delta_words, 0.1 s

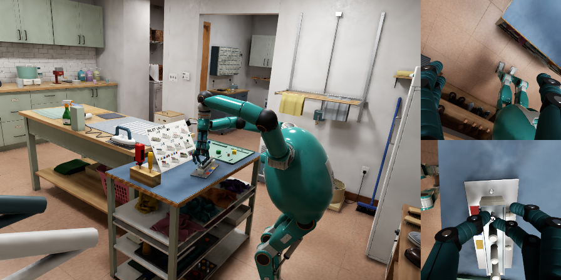R -7 684 1715, 0 100 0, -94 0 34, 13, tips 0 -9 146, 12 34 147, -12 9 146. L -8 441 1303, 0 100 1, 3 -1 100, 126, tips 0 75 145, 12 -74 147, -12 -74 147. Base. Camera 1597, 2 29 96, 100 -7 0

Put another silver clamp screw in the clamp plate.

R down 2 close 13t500503499i500500500m500495498 B500500500
